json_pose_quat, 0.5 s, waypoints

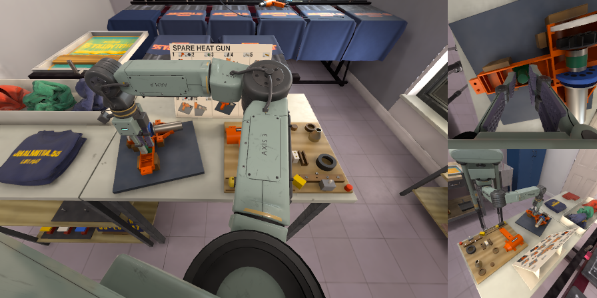R 505 415 83, 1 0 -100, 94 34 1, 22. Base. Head 20 50. Camera 228 26 536, 60 22 -77, 34 -94 0
{"arm": {"position": [0.505, 0.415, 0.083], "rotation": [0.002, 0.573, 0.819, 0.004], "gripper": 0.022}, "base": [0.000, 0.000, 0.000], "head": [0.348, 0.873]}

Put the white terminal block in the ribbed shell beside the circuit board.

{"arm": {"position": [0.506, 0.415, 0.090], "rotation": [0.003, 0.574, 0.819, 0.004], "gripper": 0.027}}
